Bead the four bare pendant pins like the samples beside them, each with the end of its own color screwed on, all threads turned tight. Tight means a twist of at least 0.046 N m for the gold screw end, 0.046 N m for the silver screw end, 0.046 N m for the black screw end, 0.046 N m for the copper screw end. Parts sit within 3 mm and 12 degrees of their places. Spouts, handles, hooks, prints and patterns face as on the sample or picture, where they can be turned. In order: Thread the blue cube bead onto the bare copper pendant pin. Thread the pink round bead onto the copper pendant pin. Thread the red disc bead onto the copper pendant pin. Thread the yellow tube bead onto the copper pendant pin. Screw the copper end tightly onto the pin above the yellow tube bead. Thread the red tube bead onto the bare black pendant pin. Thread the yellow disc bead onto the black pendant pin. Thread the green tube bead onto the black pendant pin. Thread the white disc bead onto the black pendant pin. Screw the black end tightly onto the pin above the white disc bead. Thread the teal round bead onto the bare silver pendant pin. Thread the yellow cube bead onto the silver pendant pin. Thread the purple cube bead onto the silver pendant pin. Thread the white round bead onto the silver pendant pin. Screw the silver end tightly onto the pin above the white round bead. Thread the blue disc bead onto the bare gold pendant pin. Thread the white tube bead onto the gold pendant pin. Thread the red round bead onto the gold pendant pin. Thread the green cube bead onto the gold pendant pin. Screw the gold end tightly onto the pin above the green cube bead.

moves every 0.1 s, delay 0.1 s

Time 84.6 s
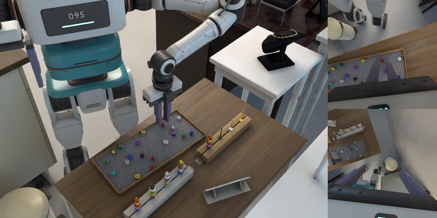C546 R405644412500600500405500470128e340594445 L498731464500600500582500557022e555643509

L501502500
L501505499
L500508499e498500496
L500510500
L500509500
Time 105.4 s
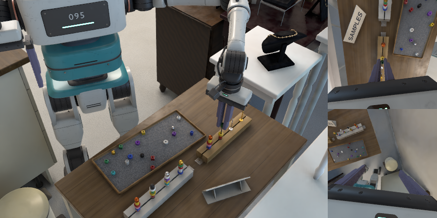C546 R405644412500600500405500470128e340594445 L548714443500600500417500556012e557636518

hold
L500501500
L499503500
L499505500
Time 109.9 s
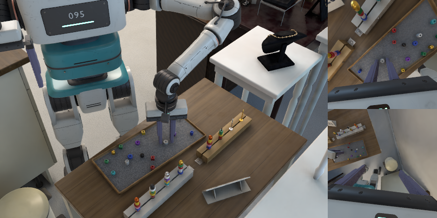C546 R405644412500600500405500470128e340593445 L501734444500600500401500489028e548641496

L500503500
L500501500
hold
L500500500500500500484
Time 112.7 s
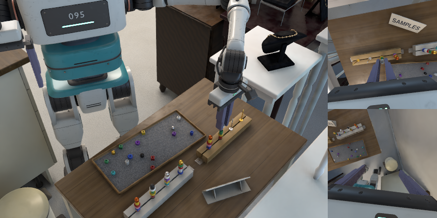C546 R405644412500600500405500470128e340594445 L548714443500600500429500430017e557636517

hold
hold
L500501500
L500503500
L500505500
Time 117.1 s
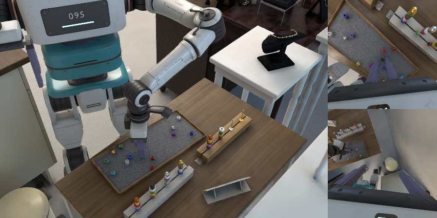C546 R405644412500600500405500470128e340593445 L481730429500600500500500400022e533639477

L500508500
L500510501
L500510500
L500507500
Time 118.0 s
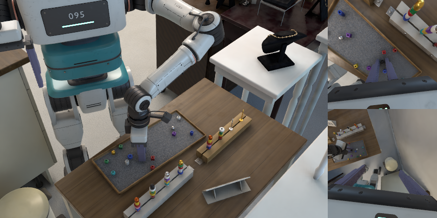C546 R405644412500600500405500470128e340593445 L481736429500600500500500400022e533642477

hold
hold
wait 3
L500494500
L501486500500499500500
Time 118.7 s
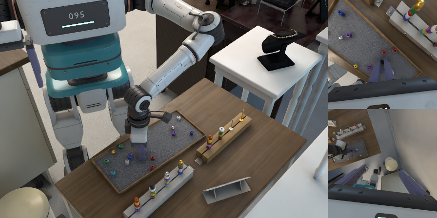C546 R405644412500600500405500470128e340593445 L481735429500600500500500400012e533641477

L503478501500495500500
L507472502500491500500e507483508
L521471504500487500500e515482517
L536474507500484500500e522485526
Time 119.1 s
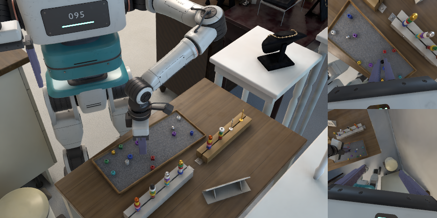C546 R405644412500600500405500470128e340593445 L484725430500600500509499400012e537635481

L544478510500482500500
L547482511501482500500
L549485510501482500500
L550487510501482500500
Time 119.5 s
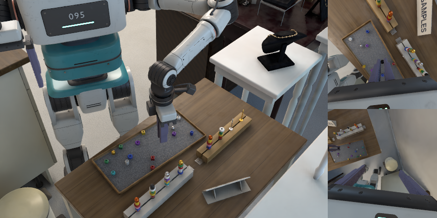C546 R405644412500600500405500470128e340594445 L504715434500600500536500407012e547631496

L551489510500482499500
L551492510500482499500
L551494511501482499500e511500527
L550496511500482500500e509501525
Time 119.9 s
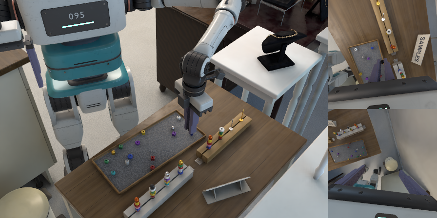C546 R405644412500600500405500470128e340594445 L526711439500600500561500421012e554632510

L546501510500482500500e507503521
L541505508500483499500
L527507505500486499500
L514509503500489499500
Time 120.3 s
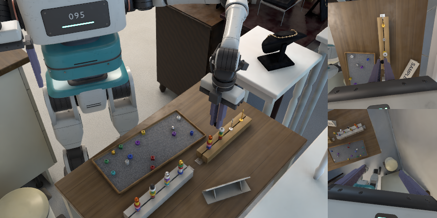C546 R405644412500600500405500470128e340594445 L546712443500600500580500440012e556634517

L505506501500494499500
hold
hold
hold
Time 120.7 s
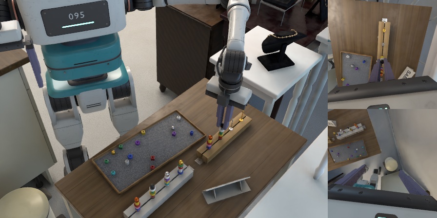C546 R405644412500600500405500470128e340594445 L548714444500600500584500446012e556634517

hold
L500502500
L500503500
L500504500
L500505500
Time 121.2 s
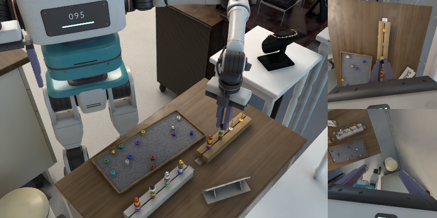C546 R405644412500600500405500470128e340594445 L548715444500600500584500446012e556635517

L500504500
L500502500500504500500
L500502500500522500500
L500502500500542500500
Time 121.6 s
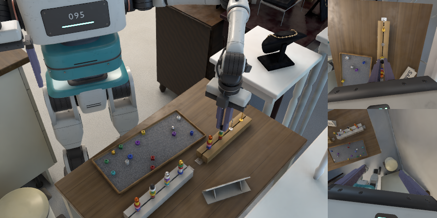C546 R405644412500600500405500470128e340594445 L548716444500600500575500434012e556635517

L500502500500551500500
L500502500500552500500e500500500
L500502500500552500500
L500502500500553500500
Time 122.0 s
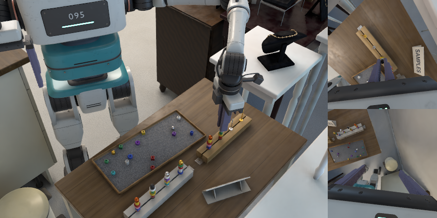C546 R405644412500600500405500470128e340594445 L548716444500600500507500400012e556636517

L500502500500553500500
L500502500500553500500e500499500
L500502500500553500500
L500502500500552500500
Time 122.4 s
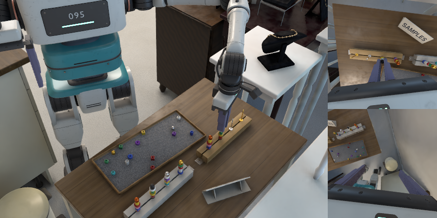C546 R405644412500600500405500470128e340593445 L548716444500600500433500426012e557636517

L500502500500552500500
L500502500500553500500
L500502500500553500500e500500500
L500502500500552500500
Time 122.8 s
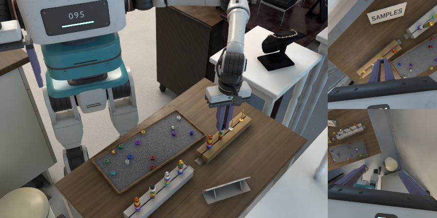C546 R405644412500600500405500470128e340593445 L548716444500600500400500496012e557637517

L500502500500552500500
L500502500500553500500
L500502500500553500500
L500502500500553500500e500500500
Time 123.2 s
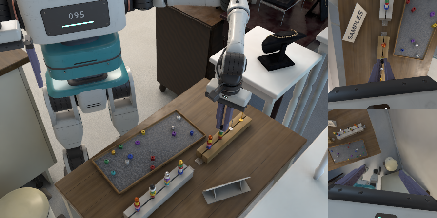C546 R405644412500600500405500470128e340593445 L548716444500600500428500569012e557638518

L500502500500552500500
L500502500500552500500
L500502500500553500500
L500502500500553500500e499498498
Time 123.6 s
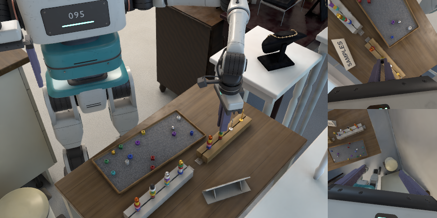C546 R405644412500600500405500470128e340593445 L548716444500600500500500600012e557638518

L500502500500552500500
L500502500500552500500
L500502500500553500500
L500502500500553500500
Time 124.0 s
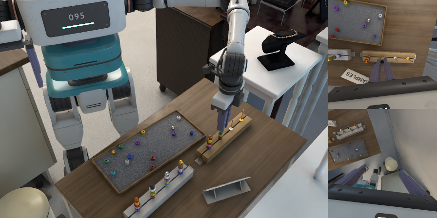C546 R405644412500600500405500470128e340594445 L548716444500600500572500570012e557638517

L500502500500552500500
L500502500500549500500e500499499
L500502500500530500500
L500502500500510499500
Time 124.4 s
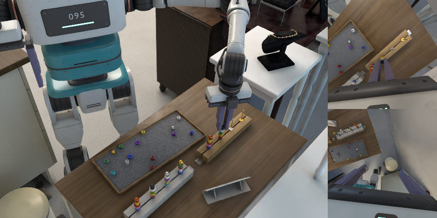C546 R405644412500600500405500470128e340593445 L548716444500600500599500512012e557638517

hold
hold
L500499500
L500497500
hold
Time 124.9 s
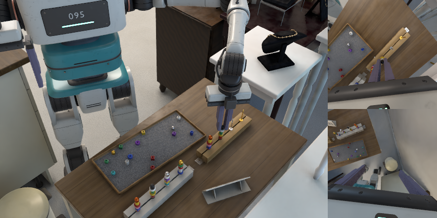C546 R405644412500600500405500470128e340594445 L548716444500600500599500510012e557638517

L500497500500500500500
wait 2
L500498500500500500510
L500500500500496500507
L500500500500477500500
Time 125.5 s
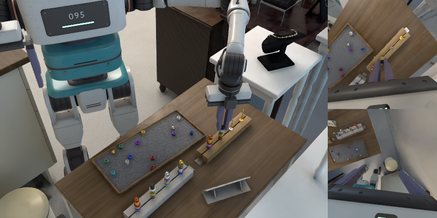C546 R405644412500600500405500470128e340593445 L548716444500600500599500511014e557638517

L500500500500457500500
L500501500500448500500
L500501501500446500500e500498501
L500501501500446500500
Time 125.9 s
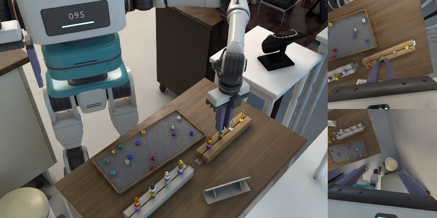C546 R405644412500600500405500470128e340594445 L548716443500600500572500569019e557638517

L499500500500446500500
L500500500500446501500e500498501
L500500500500446501500
L500500500500446500500
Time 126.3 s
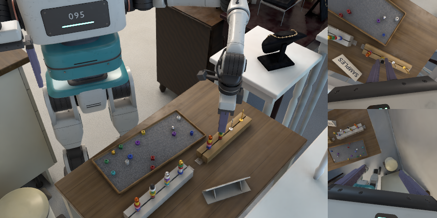C546 R405644412500600500405500470128e340594445 L548716443500600500498500600019e557637517

L500500500500446500500
L500500500500446500500e500498501
L500500500500446500500
L499500500500446500500
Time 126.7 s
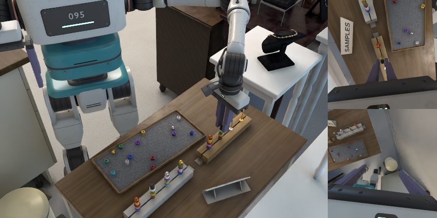C546 R405644412500600500405500470128e340594445 L548716444500600500424500565019e557637517

L500500500500446500500e500498501
L500500500500446500500
L500500500500446500500
L500500500500446500500
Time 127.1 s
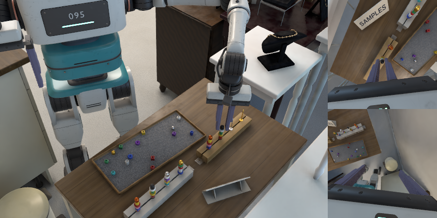C546 R405644412500600500405500470128e340594445 L548716443500600500401500488019e557637517

L500500500500446500500e499495498
L500500500500446500500
L500500500500446500500
L500501500500446500500
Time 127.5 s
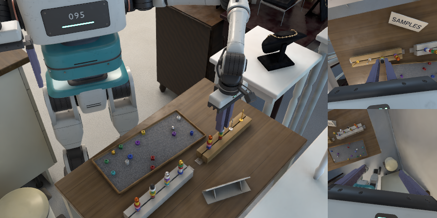C546 R405644412500600500405500470128e340594445 L548716443500600500442500418019e556636517

L500500500500446500500
L500499500500446500500
L500500500500446500500e499496498
L500500500500446500500
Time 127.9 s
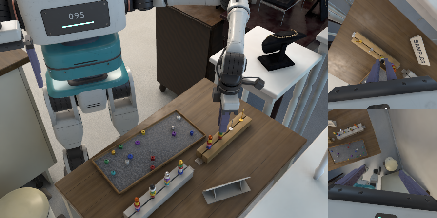C546 R405644412500600500405500470128e340594445 L548716444500600500522500402019e556635517

L500500500500454500489
L500500500501492500500
L500500500501533500500
L500500500500551500500
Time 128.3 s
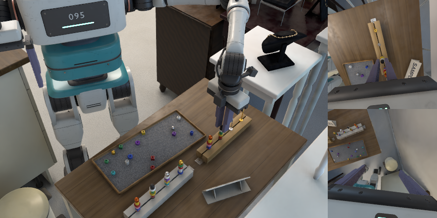C546 R405644412500600500405500470128e340594445 L548716443500600500553500415019e556635517

L500500500499554500500e501501502
L501500500500554500500
L501500500500554500500
L501500500500554500496
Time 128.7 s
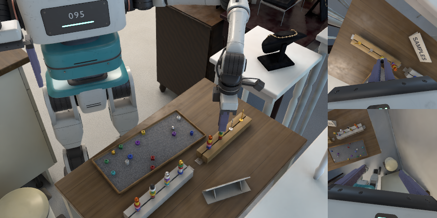C546 R405644412500600500405500470128e340593445 L548716444500600500473500404012e557636517

L500500499499554500500e500499501
L500500499499554500500
L500500499500554500500
L500500499500554500500
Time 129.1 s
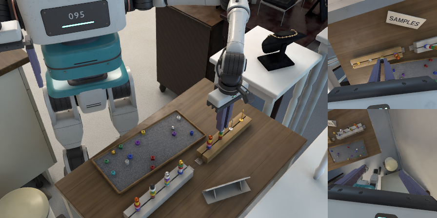C546 R405644412500600500405500470128e340594445 L548716444500600500411500455012e557636517

L500500499500554500500
L500500499500554500500e500499501
L500500499499554500500
L499500499500554501500
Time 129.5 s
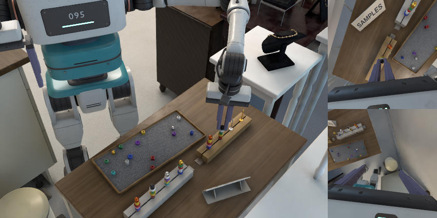C546 R405644412500600500405500470128e340594445 L548716444500600500407500536012e557637517

L499500499500554500500
L499500499500554500500e500499501
L499500499500554501500
L499500499500554501500
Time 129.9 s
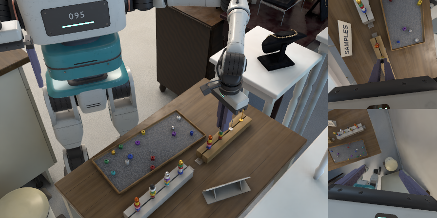C546 R405644412500600500405500470128e340594445 L548716444500600500464500593012e557637517

L499500500500554500500
L499500500500554500500e500499501
L499500500500554500500
L499500500500554500500
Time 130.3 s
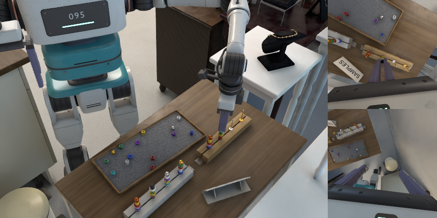C546 R405644412500600500405500470128e340594445 L548716443500600500544500590012e557638517

L499500500500554500510
L499500500500554500507e500500500
L499500500501550500500
L500500500500531500500
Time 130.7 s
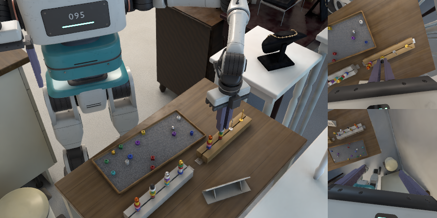C546 R405644412500600500405500470128e340594445 L548716443500600500596500528022e557638517

L501501500500511500500
hold
hold
hold
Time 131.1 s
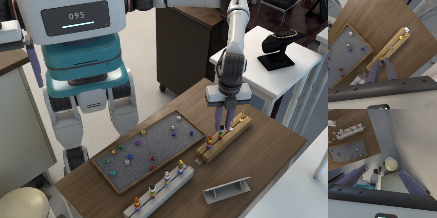C546 R405644412500600500405500470128e340594445 L548716443500600500600500510022e557638517

hold
hold
hold
L500500500500477500500
L500500500500454500500e500498501
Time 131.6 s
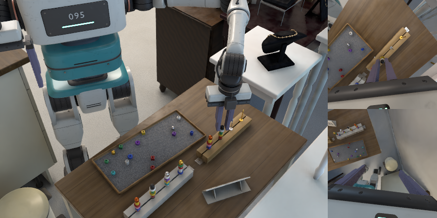C546 R405644412500600500405500470128e340594445 L548716443500600500597500524019e557638517

L500500501500446500500
L500499500500446500500
L500500500500446500500e500498501
L500500500500446500500
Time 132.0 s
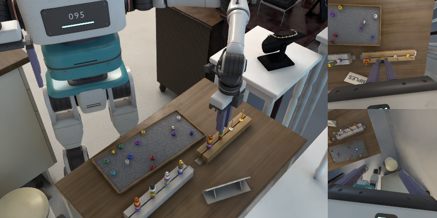C546 R405644412500600500405500470128e340594445 L548716443500600500548500588019e557638517

L500500500500446500500
L500501500500446500500
L500500500500446500500e500497502
L500500500500446500500
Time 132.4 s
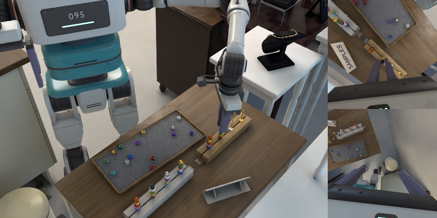C546 R405644412500600500405500470128e340594445 L548716444500600500467500594019e557637517

L499500500500446500500
L500500500500446500500
L500500500499446500500e500497501
L500500500499446500500
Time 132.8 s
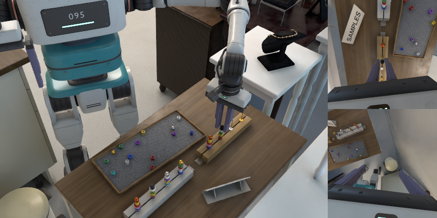C546 R405644412500600500405500470128e340594445 L548716443500600500408500539019e557637517

L500499500500446500500
L500500500500446500500
L500501500500446500500
L500500500500446500500e500498501
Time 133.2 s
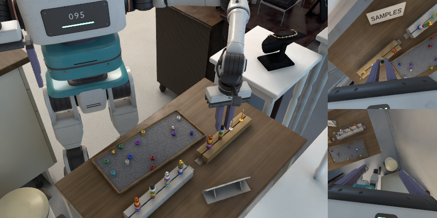C546 R405644412500600500405500470128e340594445 L548716443500600500409500458019e557637517

L500500500500446500500
L500500500500446500500
L500500500500446500500e499496498
L500500500500446500500
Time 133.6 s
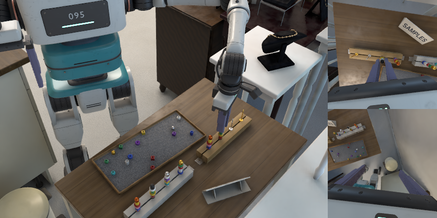C546 R405644412500600500405500470128e340594445 L548716444500600500470500405019e556636517

L500499500500446500500
L500500501500446500500
L500500500500446500500
L500500500500454500489
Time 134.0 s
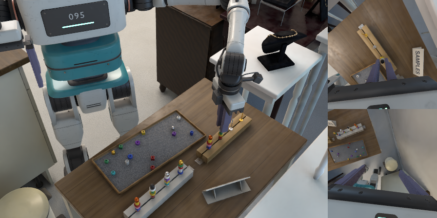C546 R405644412500600500405500470128e340594445 L548716444500600500550500414019e556636517

L500500500500492500500e500497500
L500501500500533500500
L500501500500551500500
L500501500500554500500
